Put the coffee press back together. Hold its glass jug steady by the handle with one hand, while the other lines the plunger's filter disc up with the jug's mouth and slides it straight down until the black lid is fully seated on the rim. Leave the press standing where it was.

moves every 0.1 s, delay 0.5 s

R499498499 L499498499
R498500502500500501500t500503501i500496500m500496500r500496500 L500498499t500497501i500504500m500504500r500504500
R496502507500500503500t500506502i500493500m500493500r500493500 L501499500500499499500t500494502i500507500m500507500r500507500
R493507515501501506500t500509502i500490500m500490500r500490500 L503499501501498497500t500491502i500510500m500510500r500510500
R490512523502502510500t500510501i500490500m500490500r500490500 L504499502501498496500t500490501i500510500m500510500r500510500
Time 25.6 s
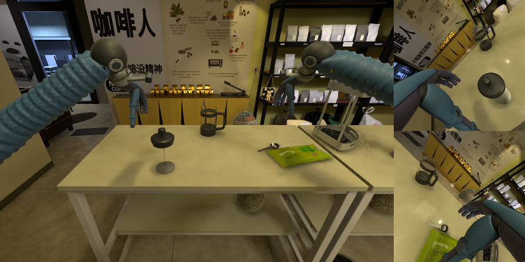C526 R590562427500600500500500600116t515473639i523611642m506611642r489611637e664547311 L445561402500600500500500400116t515527639i523389642m506389642r489389637e351571329

R489516528502502513500t500509503i500490500m500489500r500490500 L505499502501498495500t500492503i500510500m500511500r500510500
R489517531502502516500t500509501i500490500m500489500r500490500 L506499503501497494500t500491501i500510500m500511500r500510500
R488516532503503518500t500511500i500490500m500489500r500489500 L507500503501496493500t500489500i500511500m500511500r500511500
R489516530503503518500t500512500i500489500m500490500r500489500 L508500503501495492500t500495498i500511500m500510500r500511500
R490516528503503518500t500504500i500489500m500490500r500489500 L508499503502495492500t500497499i500511500m500510500r500511500
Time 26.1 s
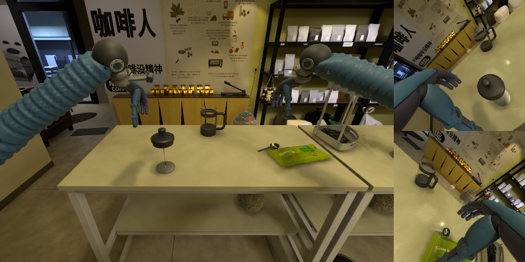C526 R587565434491600501501499600102t515483641i523600642m506600642r490601637e662550314 L447561403503600500502500400102t515517641i523400642m506400642r490399637e352572330

R490516527503503518500t500503500i500495500m500495500r500495500 L508499503502495491500t500496500i500505500m500505500r500505500
R490516527503503518500t500504498i500495500m500495500r500495500 L508501503502495491500t500492499i500504500m500505500r500504500
R490515526503503518500t500506499m500496500 L507502503502494491500t500491499
R490515526502503518500i500497500r500497500 L507501503502494491500t500497500i500502500r500502500
R491516526502503518500t500504500 L507502503502495491500t500496501
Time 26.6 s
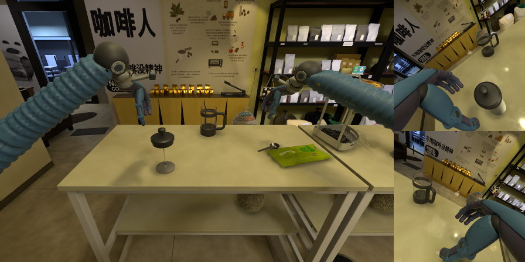C526 R580574451462592505506497600071t515496645i523582642m506583642r490583637e657560320 L452561405515599503509502400075t515508644i523418642m506417642r490417637e353575330

R489516526503503518500t500504500 L507502503502495491500t500497501i500503500m500501500
R488517526503503518500t500504501 L506503503501495491500t500489502i500507499m500503499
R487517526503503518500t500505501i500496499m500498499 L507504503501495490500t500498500i500499500m500499500
R485518527503503518500t500501500i500499500m500501500 L507505502502495491500i500497500m500499500
R482518527502504519500i500501500m500501500 L506506502502495492500
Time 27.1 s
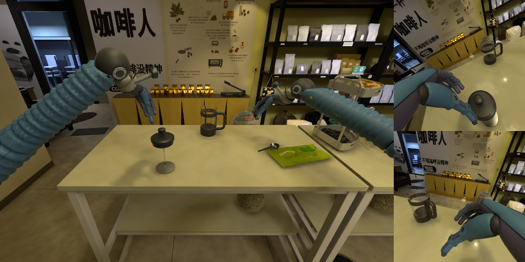C526 R574582466434575510512497599061t515501643i523577642m506577642r490578637e652572325 L457562408531595509519503402062t515498643i523422642m506422642r490421637e354581330

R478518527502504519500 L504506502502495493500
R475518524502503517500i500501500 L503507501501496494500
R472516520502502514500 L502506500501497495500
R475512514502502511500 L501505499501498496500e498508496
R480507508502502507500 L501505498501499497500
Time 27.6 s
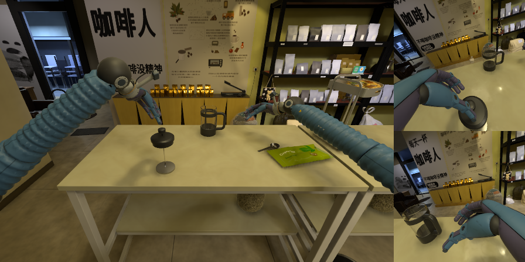C526 R566591481414549517518498598056t515506644i523576642m506577642r490578637e641587331 L462565410544589515529501404057t515495644i523422642m506422642r490421637e355588329

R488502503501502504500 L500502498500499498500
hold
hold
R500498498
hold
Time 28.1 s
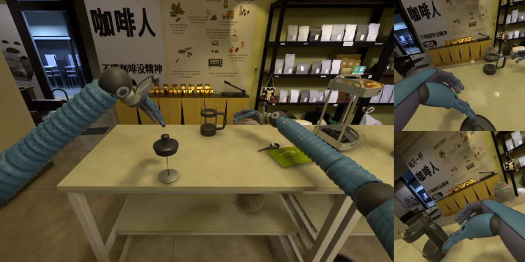C526 R554598491406528521522500598056t515506644i523577642m506577642r490578637e626600337 L464569411551584518534500406058t515495644i523422642m506422642r490421637e355592327

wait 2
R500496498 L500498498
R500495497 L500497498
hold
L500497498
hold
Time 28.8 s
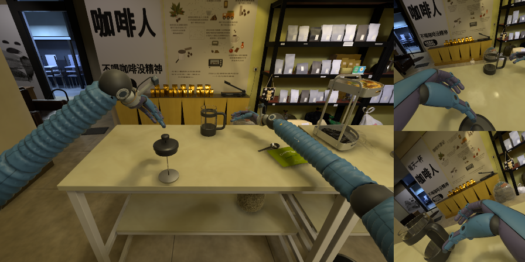C526 R552598491406526522523500597056t515506644i523577642m506577642r490578637e626601337 L464569411551584518534500406058t515495644i523422642m506422642r490421637e355593327

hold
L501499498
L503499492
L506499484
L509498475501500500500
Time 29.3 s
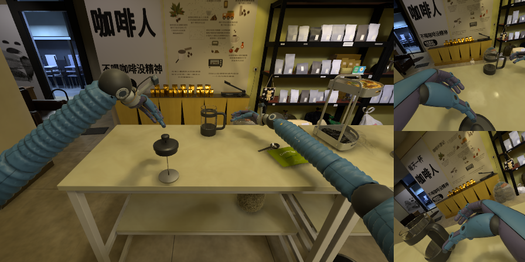C526 R552598491406526522523500597056t515506644i523577642m506577642r490578637e626600337 L464568411551584518534500406058t515495644i523422642m506422642r490421637e355592327

L511499469
L510499472
L508499479
L504499489
L501499496
R500498498
